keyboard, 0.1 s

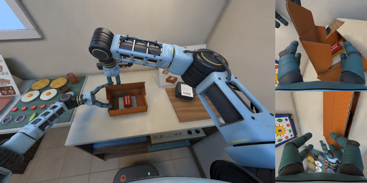R -116 317 389, -6 90 43, 13 44 -89, 44, tips 19 -30 131, 19 30 131, -19 30 131, -19 -30 131. L -177 443 365, 97 3 23, 14 74 -66, 112, tips 19 66 131, 19 -66 131, -19 -66 131, -19 64 132. Base. Head -8 48. Camera 585, 0 74 67, 100 0 0

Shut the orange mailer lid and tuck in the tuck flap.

R> d2 f10 s13 i1 x1
